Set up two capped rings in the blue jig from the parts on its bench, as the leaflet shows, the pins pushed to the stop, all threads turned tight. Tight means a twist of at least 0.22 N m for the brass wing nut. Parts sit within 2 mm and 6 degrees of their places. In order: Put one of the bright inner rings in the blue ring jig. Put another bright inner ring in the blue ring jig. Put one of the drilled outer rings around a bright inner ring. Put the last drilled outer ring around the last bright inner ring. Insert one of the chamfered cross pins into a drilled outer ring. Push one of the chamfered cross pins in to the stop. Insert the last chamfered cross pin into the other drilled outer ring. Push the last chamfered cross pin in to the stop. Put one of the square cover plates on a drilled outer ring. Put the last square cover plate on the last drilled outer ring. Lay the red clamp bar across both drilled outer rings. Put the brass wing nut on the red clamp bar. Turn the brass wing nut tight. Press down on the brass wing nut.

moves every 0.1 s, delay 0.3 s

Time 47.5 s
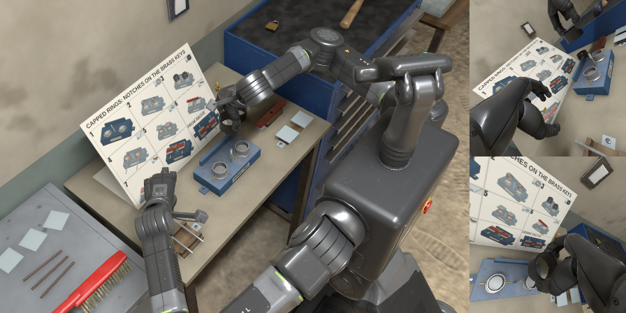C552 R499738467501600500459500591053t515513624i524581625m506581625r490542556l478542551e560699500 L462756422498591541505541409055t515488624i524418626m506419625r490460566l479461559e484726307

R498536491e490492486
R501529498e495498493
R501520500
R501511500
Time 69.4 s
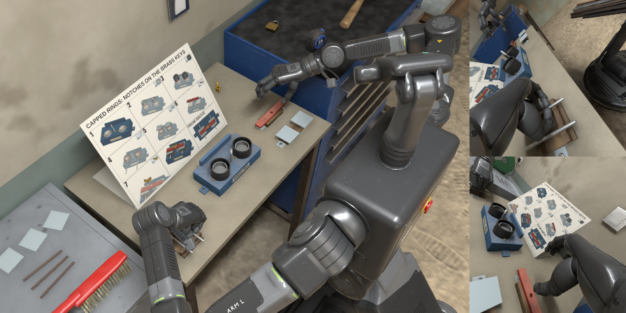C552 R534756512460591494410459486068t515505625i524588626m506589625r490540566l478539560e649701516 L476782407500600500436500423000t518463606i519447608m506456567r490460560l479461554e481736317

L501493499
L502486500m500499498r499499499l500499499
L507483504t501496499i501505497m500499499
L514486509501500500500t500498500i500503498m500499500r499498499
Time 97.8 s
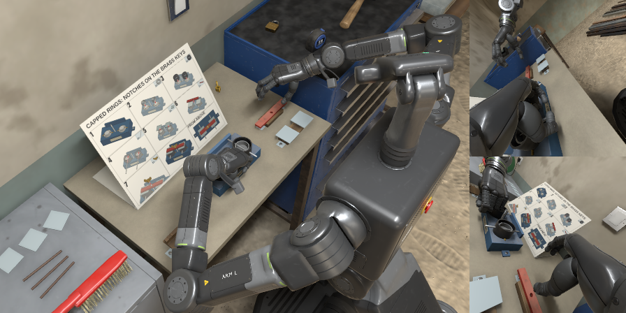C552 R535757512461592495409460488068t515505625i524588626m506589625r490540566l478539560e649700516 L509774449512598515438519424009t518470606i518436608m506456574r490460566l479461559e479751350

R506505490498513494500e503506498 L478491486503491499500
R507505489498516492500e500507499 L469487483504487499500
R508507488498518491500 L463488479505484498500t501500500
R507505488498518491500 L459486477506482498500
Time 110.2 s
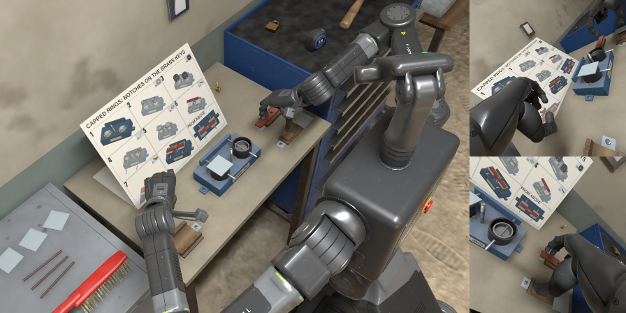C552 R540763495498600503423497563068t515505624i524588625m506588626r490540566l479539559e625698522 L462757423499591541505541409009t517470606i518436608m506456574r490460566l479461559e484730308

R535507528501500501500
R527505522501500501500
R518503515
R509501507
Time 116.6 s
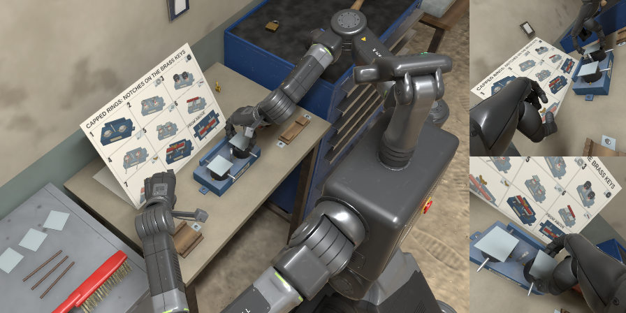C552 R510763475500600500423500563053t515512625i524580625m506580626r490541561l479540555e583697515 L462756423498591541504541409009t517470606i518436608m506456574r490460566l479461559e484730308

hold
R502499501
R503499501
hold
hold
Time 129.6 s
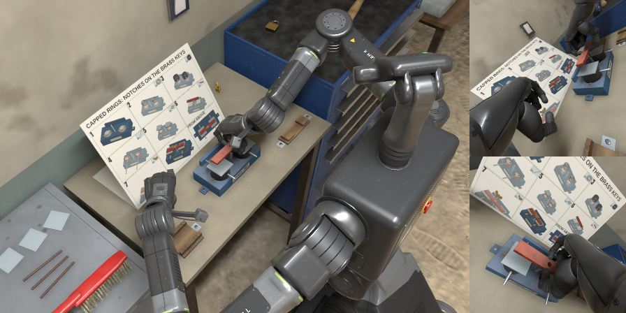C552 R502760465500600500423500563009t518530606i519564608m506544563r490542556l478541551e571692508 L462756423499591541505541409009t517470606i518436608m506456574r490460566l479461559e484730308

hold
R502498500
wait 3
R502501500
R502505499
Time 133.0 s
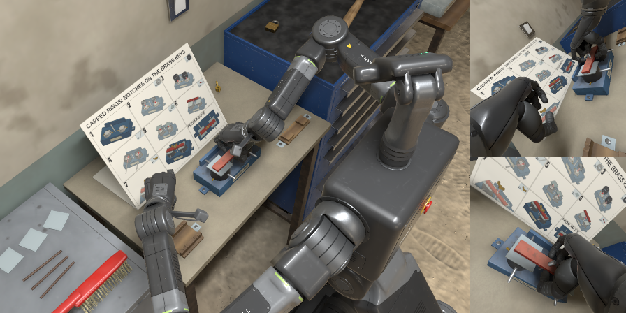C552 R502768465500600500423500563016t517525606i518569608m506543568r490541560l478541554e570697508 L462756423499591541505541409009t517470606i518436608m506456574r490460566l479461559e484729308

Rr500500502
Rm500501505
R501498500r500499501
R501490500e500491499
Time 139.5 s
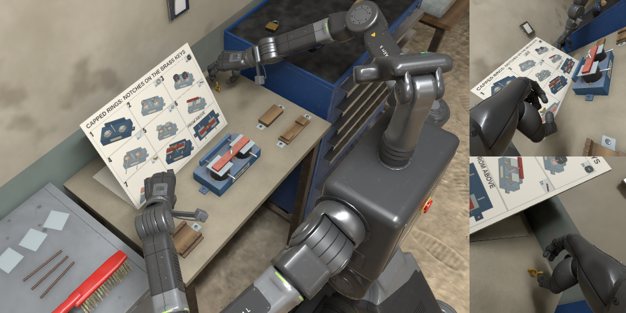C552 R494770548472593525405470504036t514521624i524572625m506572625r490540566l479539560e597694520 L462756423499591541505541409009t517470606i518436608m506456574r490460566l479461559e484730308

R501499500e510524503
Re509524502
Re508523501
Re507524500
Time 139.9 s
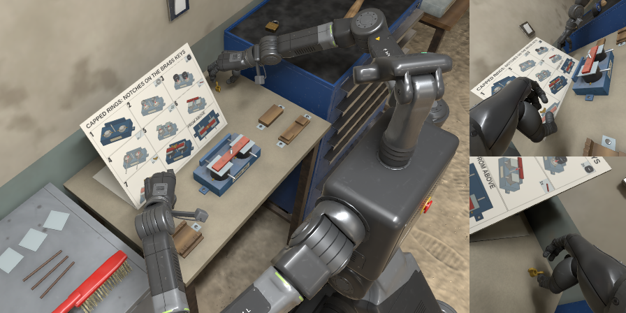C552 R494770548472593525405470503036t514521624i524572625m506572625r490540566l479539560e601703521 L462756423498591541505541409009t517470606i518436608m506456574r490460566l479461559e484730308

Re507524499
Re506524498
Re505524497
Re504524496
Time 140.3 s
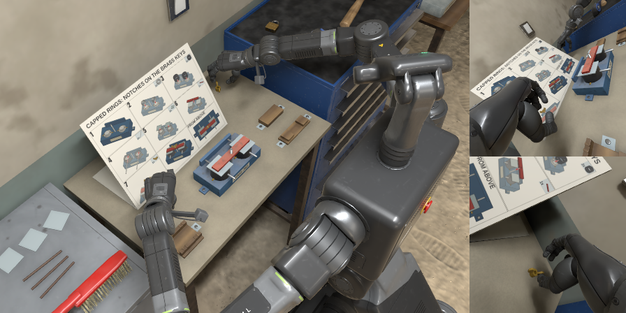C552 R494770548472593525405470503036t514521624i524572625m506572625r490540566l479539560e604712521 L462756423498591541505541409009t517470606i518436608m506456574r490460566l479461559e484730308

Re502524495
Re501525494
Re500525493
Re499524492
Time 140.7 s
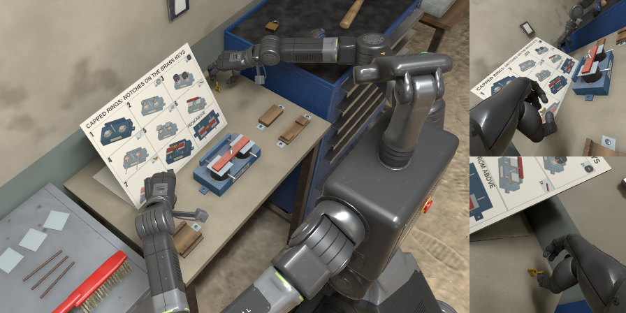C552 R494770548472593525405470503036t514521624i524572625m506572625r490540566l479539560e606722520 L462756423498591541505541409009t517470606i518436608m506456574r490460566l479461559e484730308

R500500501498501498500
R498503503495501495500
R496505506493501492500
R494506506492501490500
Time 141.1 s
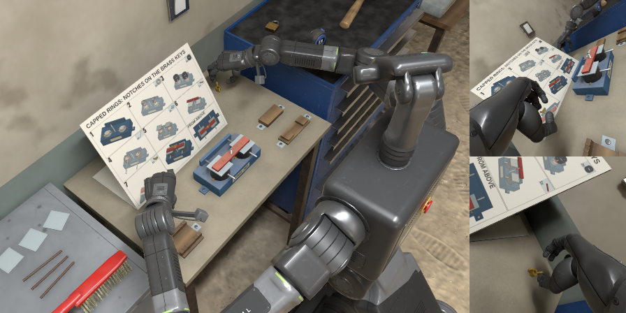C552 R494770548473593524404471504036t514521624i524572625m506572625r490540566l479539560e605730517 L462756423498591541504541409009t517470606i518436608m506456574r490460566l479461559e484730308

R494506507492502490500
R495506507491502490500
R496506506491501490500
R495506506492501490500
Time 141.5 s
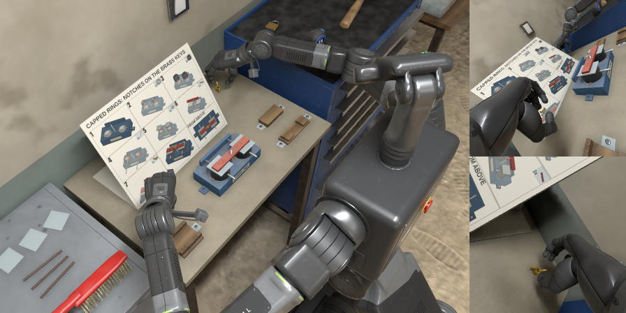C552 R492773550485598513402484508036t514521624i524572625m506572625r490540566l479539560e595728516 L462756423498591541505541409009t517470606i518436608m506456574r490460566l479461559e484730308

R496509504494501493500
R498512502496501495500
R501515501
R501513501
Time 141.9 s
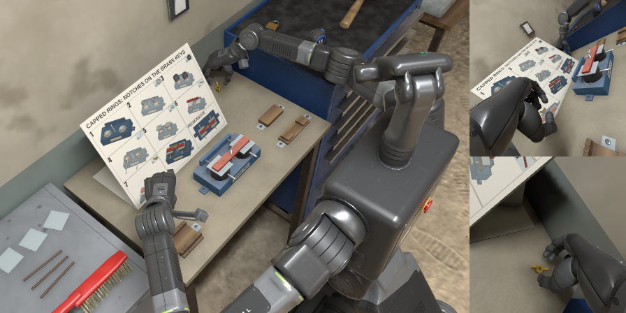C552 R490776552498600502401498511036t514521624i524572625m506572625r490540566l479539560e582724512 L462756423498591541505541409009t517470606i518436608m506456574r490460566l479461559e484730308

R502509501
R501504500
hold
hold
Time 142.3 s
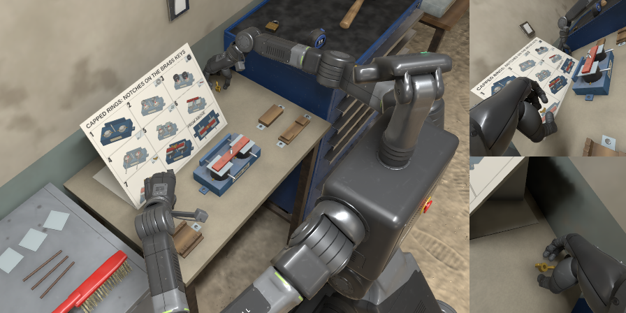C552 R490782553500600500401500511036t514521624i524572625m506572625r490540566l479539560e578726509 L462756423498591541505541409009t517470606i518436608m506456574r490460566l479461559e484730308

hold
Rt501504500i500497500m500496500
Ri500496500
Rt500504500m500496500
Rt500503500i500496500m500496500
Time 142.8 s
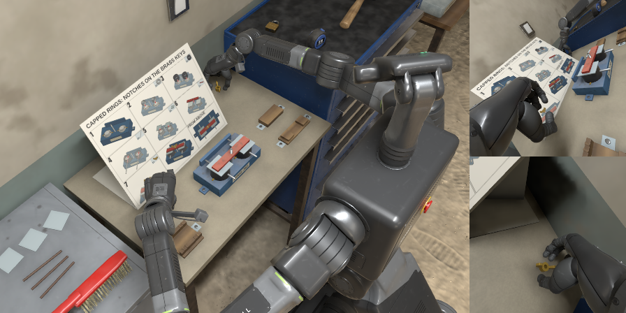C552 R490782553500600500401500511036t515521624i524572625m506572625r490540566l479539560e578726509 L462756423498591541505541409009t517470606i518436608m506456574r490460566l479461559e484730308

Rt500503500i500496500m500496500
Rt500503500i500496500m500496500
Rt500503500i500496500m500496500
Rt500503500i500496500m500496500
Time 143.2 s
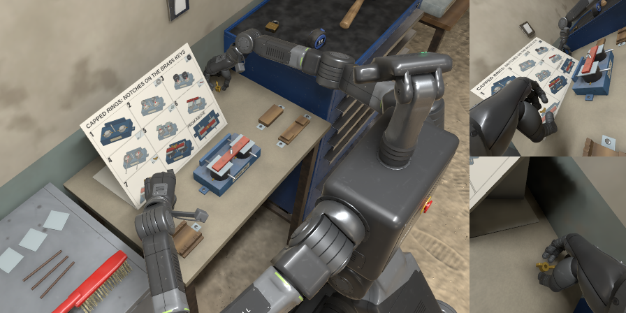C552 R490782553500600500401500511026t515526624i524567625m506567625r490540566l479539560e578726509 L462756423498591541505541409009t517470606i518436608m506456574r490460566l479461559e484730308

Rt500503500i500496500m500496500
Rt500503500i500496500m500496500
Rt500503500i500496500m500496500
Rt500501500i500496500m500495500
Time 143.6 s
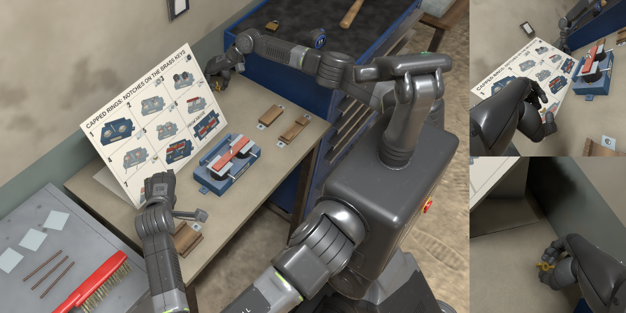C552 R490782553500600500401500511017t515530624i524562625m506562625r490540566l479539560e578726509 L462756423498591541505541409009t517470606i518436608m506456574r490460566l479461559e484730308

Rt500499500i500496500m500501500
Ri500495500
R501499500t500502500i500499500m500498500
Rt500508499i499499499m500495499r500500499l500500499
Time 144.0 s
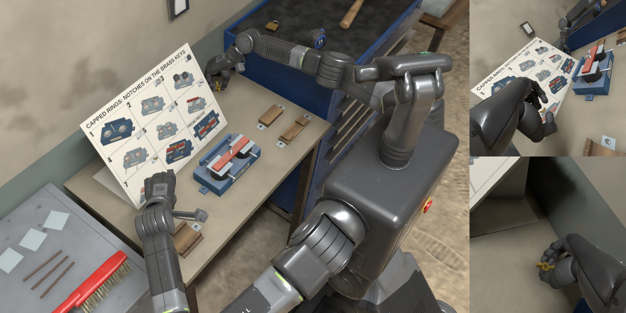C552 R490782553500600500401500511013t515530624i524558625m506558626r490540566l479539560e578726509 L462756423499591541505541409009t517470606i518436608m506456574r490460566l479461559e484730308

Rr500500497l500500497
hold
Rt500507498i500497499m500496498r500500497
Rt500508498i500496499r500500497l501501498
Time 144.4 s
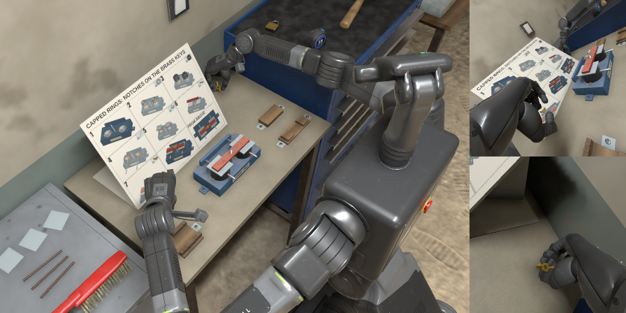C552 R490782553500600500401500511011t515531625i524557625m506558626r490540565l479539559e578726509 L462756423499591541505541409009t517470606i518436608m506456574r490460566l479461559e484730308

Rm500495498l501501498
Rr500500497l501501498
Rl500500498
R501498500t501509497r500501497l500500498
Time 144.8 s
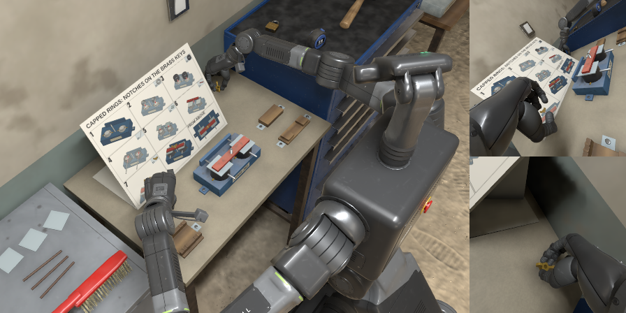C552 R490782553500600500401500511011t515532625i524557625m506558626r490540561l479540555e578726509 L462756423499591541505541409009t517470606i518436608m506456574r490460566l479461559e484730308

R502490499l500500498
R502480497r500501498l500501498
R506473488i499496498m499494497r500501498
R512472476l500501499
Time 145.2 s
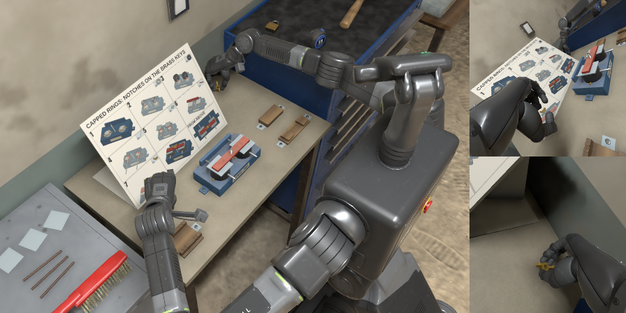C552 R490781553500600500401500511010t516532624i524557625m507558626r490541558l479540553e579726510 L462756423499591541505541409009t517470606i518436608m506456574r490460566l479461559e484730308

R518472464t500510497r499501499l500501499
R520472458t500511497i499495499r499501499
R520471455
R518472455e526491509
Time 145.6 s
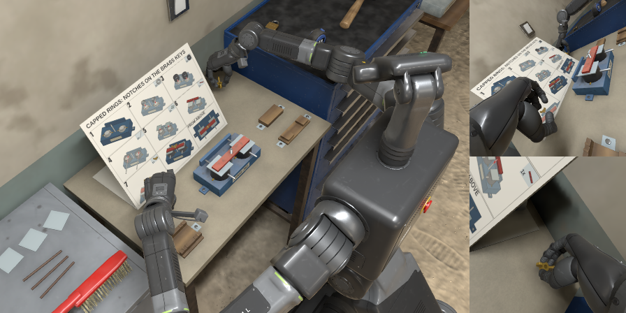C552 R494771544500600501401500511010t516532624i524557625m506557625r490542556l478542551e590724515 L462756423499591541505541409009t517470606i518436608m506456574r490460566l479461559e484730308

R515475452
R513477449
R510482448
R507485447
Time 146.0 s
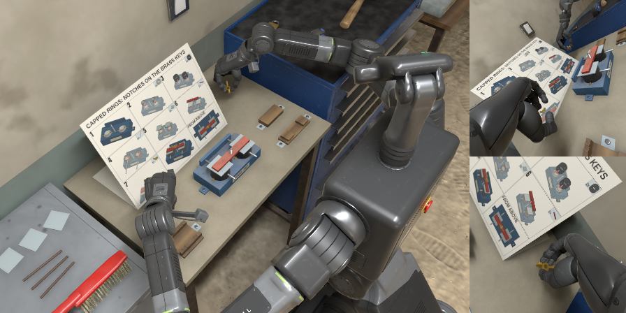C552 R501760526500600501401500512010t516532624i524556625m506557625r490543556l478542551e602722519 L462756423499591541505541409009t517470606i518436608m506456574r490460566l479461559e484730308

R503489445
R500491444
R500493444
R500494445e478499495
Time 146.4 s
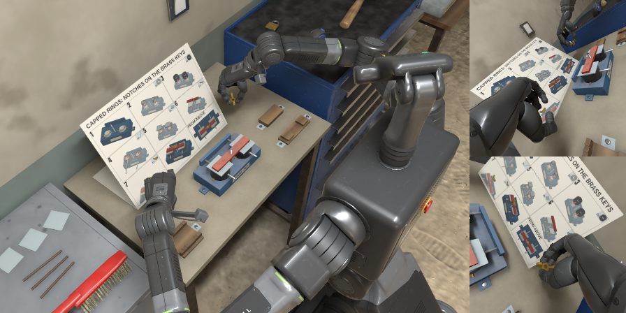C552 R503754504500600501401500512010t516532624i524556625m506557625r490543556l478542551e602721519 L462756423499591541505541409009t517470606i518436608m506456574r490460566l479461559e484730308

R499494445e474498493
R499494446
R500496451
R500500459
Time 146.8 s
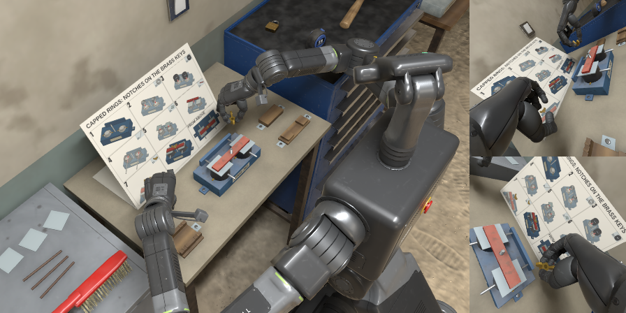C552 R502752481500600501401500512010t516532624i524556625m506557625r490543556l478542551e594721517 L462756423499591541505541409009t517470606i518436608m506456574r490460566l479461559e484730308

R500507475
R501513489
R502511498
hold
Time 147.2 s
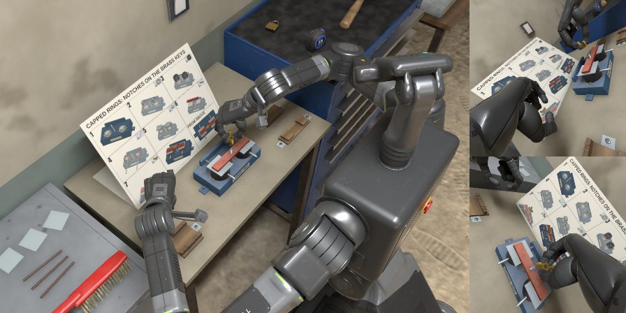C552 R502752465500600501401500512010t516532624i524556625m506557625r490543556l478542551e584723513 L462756423499591541505541409009t517470606i518436608m506456574r490460566l479461559e484730308

hold
hold
R501502501498500501500
R501505502
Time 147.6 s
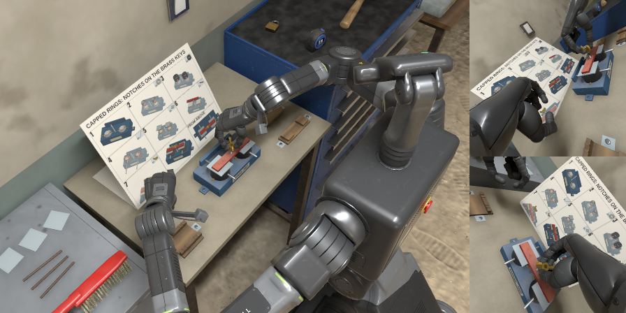C552 R502755464500600500401500511010t516532624i524556625m506557625r490543556l478542551e584724513 L462756423499591541504541409009t517470606i518436608m506456574r490460566l479461559e484730308

R501507502498500501500
R501506500
R501504500
hold
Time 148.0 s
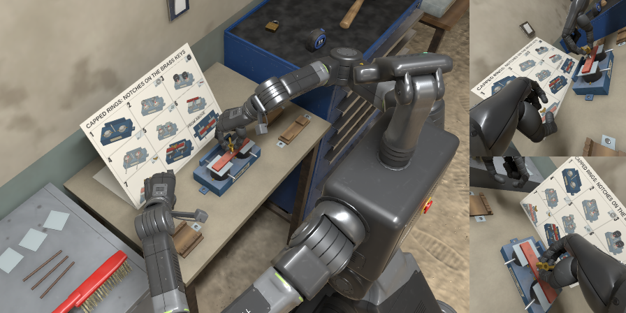C552 R502757465499600498401499511010t516532624i524556625m506557625r490543556l478542551e586726513 L462756423498591541505541409009t517470606i518436608m506456574r490460566l479461559e484730308

hold
hold
hold
hold
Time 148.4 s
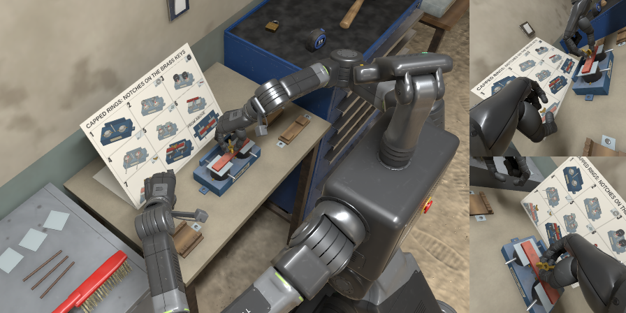C552 R501758464499600498401499511010t516532624i524556625m506557625r490543556l478542551e586727513 L462756423499591541505541409009t517470606i518436608m506456574r490460566l479461559e484730308

R502499501
hold
hold
R501499501
hold
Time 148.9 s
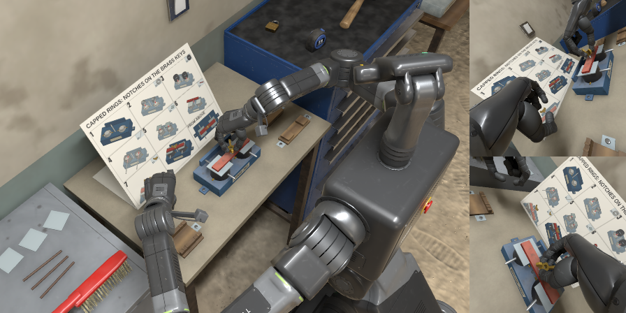C552 R502758465499600498401499511010t516532624i524556625m506557625r490543556l478542551e586727513 L462756423499591541505541409009t517470606i518436608m506456574r490460566l479461559e484730308

hold
R501501501t499511497i498495498r500501500
R501503501
R501505501
R501504501
R501503501
R501501501500504500500
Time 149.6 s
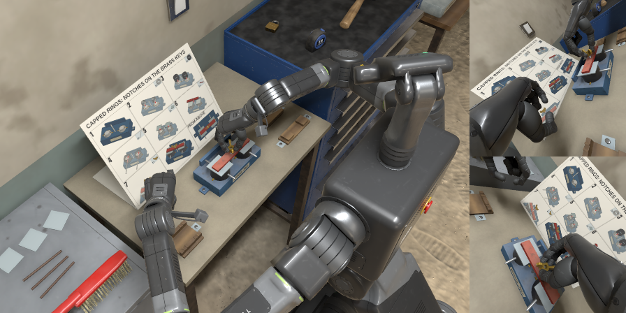C552 R502759465499600498401499511010t515532624i523556625m506557625r490543556l478542551e587727513 L462756423498591541505541409009t517470606i518436608m506456574r490460566l479461559e484730308

R501501501500523499500
R501501501500544498500e470505484
R501501501500556499500
R501501501500558499500e456495474
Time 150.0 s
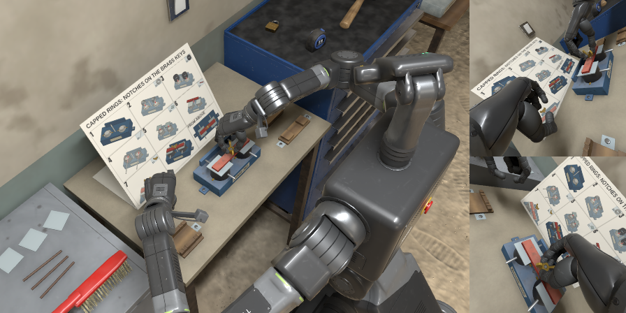C552 R502760464499600498401499516010t515532624i523556625m506557625r490543556l478542551e585729512 L462756423498591541505541409009t517470606i518436608m506456574r490460566l479461559e484730308

R502501501500557499500e455477476
R501501500500554498500e457454480
R502500500500538499500e470458486
R502500501501518499500t503511497
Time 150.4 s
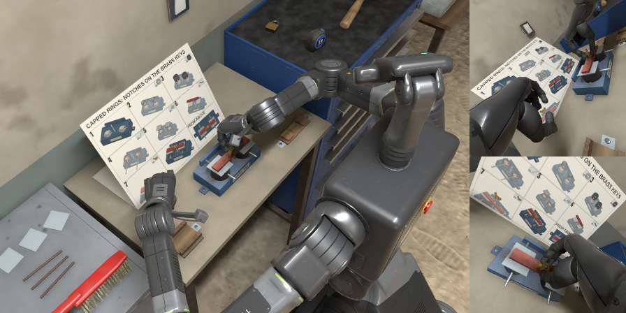C552 R501760465499600497438501579010t513532624i523556625m506558625r490543556l478542551e568726503 L462756423498591541505541409009t517470606i518436608m506456574r490460566l479461559e484730308

hold
hold
Rt502510497i500496498m500495498
Rt501504499i500498499m500498499
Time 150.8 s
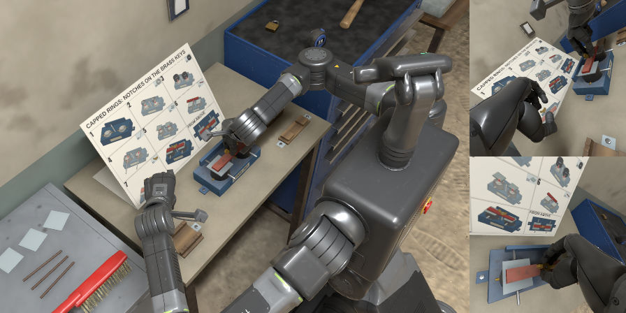C552 R501760465499600499477501597010t513532624i523556625m506558625r490543556l478542551e561715499 L462756423499591541505541409009t517470606i518436608m506456574r490460566l479461559e484730308

Rt499500500i500501500m500501500
Rt500499500
Rt500498500i499502500m500502500
Rt500498500i500503500m500503500
Rt500496500i500506500m500506500
Rt501493500i500512500m500509500r500500503l500500503
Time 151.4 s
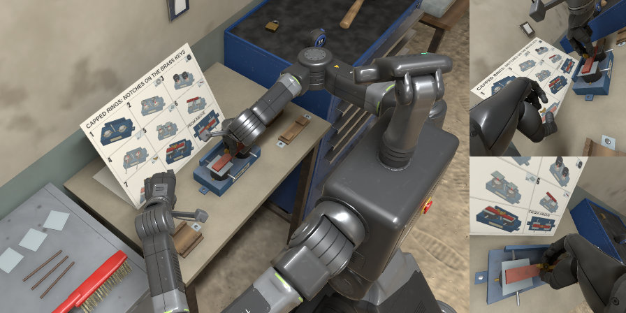C552 R502760465499600499477501597013t514530624i523557625m506559625r490543556l478542551e561715499 L462756423499591541505541409009t517470606i518436608m506456574r490460566l479461559e484730308

Rt501496500i500510500r500498506l501498505
Rr500496505l501497505
Rr500498505l501498504
Rr500501503l500500503
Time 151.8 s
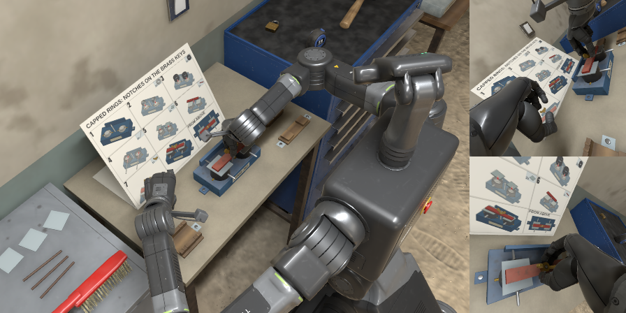C552 R502761465499600499477501597027t514524624i523566625m506566625r490543557l478542552e561715499 L462756423499591541505541409009t517470606i518436608m506456574r490460566l479461559e484730308

Rr500501503l500500502
Rr500500502l500500502
hold
R501499500r500499501
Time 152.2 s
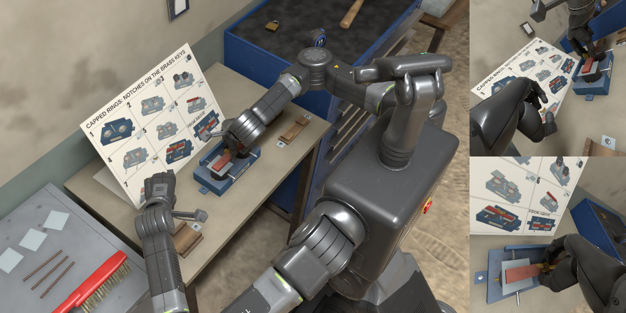C552 R502761465499600499477501597030t514524624i523570625m506569625r490541564l478540558e561715499 L462756423499591541505541409009t517470606i518436608m506456574r490460566l479461559e484730308

R501495500
R501487500r500500501e498487501
R501480500501499501500e497477501
R502481499503497502500e497473500
R503484499506494503500e498471500
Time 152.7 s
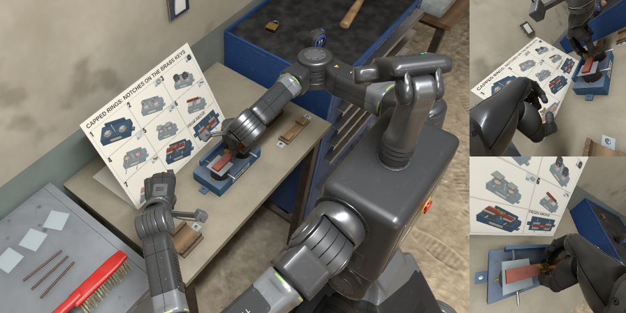C552 R502759465499600499477501597030t514524624i523570625m506569625r490540566l478539559e560714499 L462756423499591541505541409009t517470606i518436608m506456574r490460566l479461559e484730308

R503489499510491504500e497469498
R503492499512489504500e496470495
R503493498513489505500e496471494
R503493498513489505500e496469492
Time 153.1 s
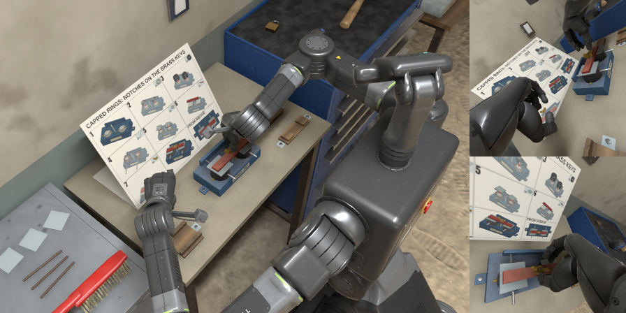C552 R502752465495600507470492595030t514524624i523570625m506569625r490540566l478539559e560702500 L462757423499591541505541409009t517470606i518436608m506456574r490460566l479461559e484730308

R503494498511489504500e496471490
R502494499510491504500e498475493
R502496500507493503500e498487494
R502498500505495502500e498492495
